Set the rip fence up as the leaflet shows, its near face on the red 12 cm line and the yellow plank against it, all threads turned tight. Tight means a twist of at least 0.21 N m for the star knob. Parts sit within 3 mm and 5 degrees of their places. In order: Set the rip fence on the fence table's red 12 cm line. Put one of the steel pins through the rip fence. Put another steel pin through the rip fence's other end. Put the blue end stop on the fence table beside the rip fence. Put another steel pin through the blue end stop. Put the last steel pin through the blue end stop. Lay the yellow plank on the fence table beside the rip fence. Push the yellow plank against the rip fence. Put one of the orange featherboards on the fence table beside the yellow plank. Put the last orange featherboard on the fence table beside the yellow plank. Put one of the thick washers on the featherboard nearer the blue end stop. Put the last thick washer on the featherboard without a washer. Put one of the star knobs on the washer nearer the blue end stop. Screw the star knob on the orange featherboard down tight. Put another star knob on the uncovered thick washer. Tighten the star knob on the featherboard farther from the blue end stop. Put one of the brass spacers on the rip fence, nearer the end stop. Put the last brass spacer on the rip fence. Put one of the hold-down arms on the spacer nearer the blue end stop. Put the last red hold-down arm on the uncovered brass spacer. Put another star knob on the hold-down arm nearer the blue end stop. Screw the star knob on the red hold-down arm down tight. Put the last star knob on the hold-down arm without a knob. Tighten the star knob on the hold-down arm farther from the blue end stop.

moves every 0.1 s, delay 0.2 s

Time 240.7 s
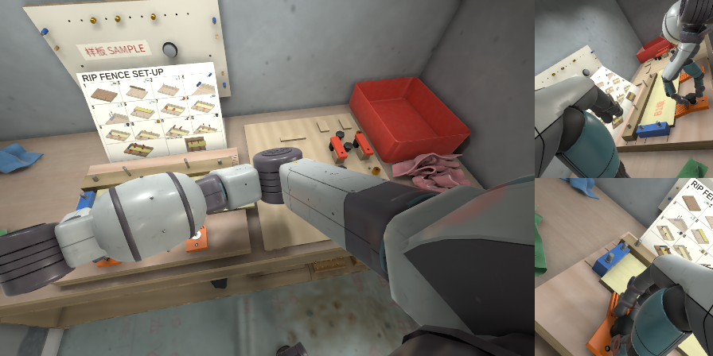C553 R397642302499600500461500592026t521535653i534580654m509582655e508609334 L322603297526594523430535438119t521514652i530370654m506370654e341549177 E473554

R501500501499447500500t499495500i500505500m500506500e537467532
R500501500498449500500t500496500m500504500
R500499501498454500500t500499500m500501500
R501500501498457500500e511467518
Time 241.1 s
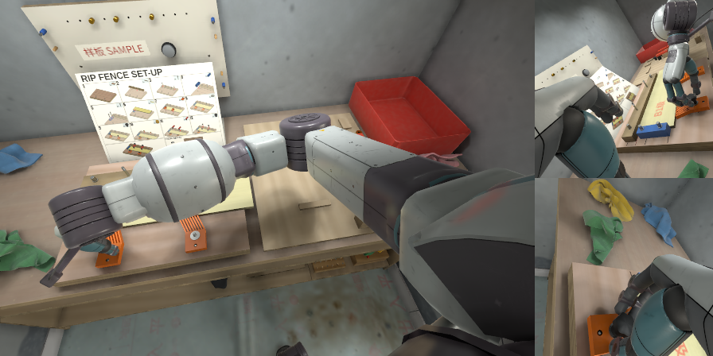C554 R398642302501600501405500532035t521530653i534585654m509586654e522596348 L322603297526594523429534438119t521514652i530370654m506370654e340549177 E473554

R500499502498460501500
R499498503498464501500e495467512
R499500501498465500500
R499499501498465500500
